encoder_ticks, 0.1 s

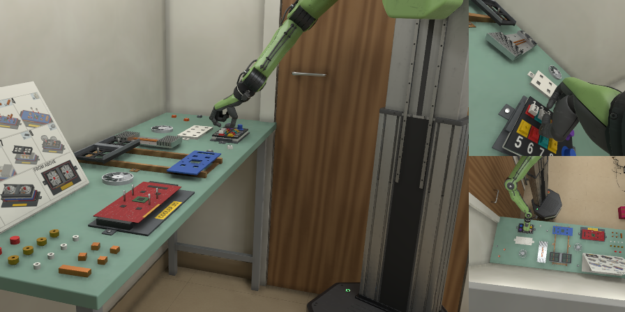R joints -42 54 77 -40 102, 153 -634 39, -11 -11 -99, 37 -93 6, 5, tips 17 33 107, 18 62 109, 7 43 74, -10 40 66. Torso joints 873. Base. Camera 1462 574 454, -72 -63 -28, -67 75 3
1568,2665,2923,1596,3206,5,17,33,107,18,62,109,7,43,74,-10,40,66,873,0,0,2048

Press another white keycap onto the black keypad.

1563,2667,2929,1583,3224,3,17,33,107,18,59,108,7,43,73,-10,40,66,873,0,0,2048
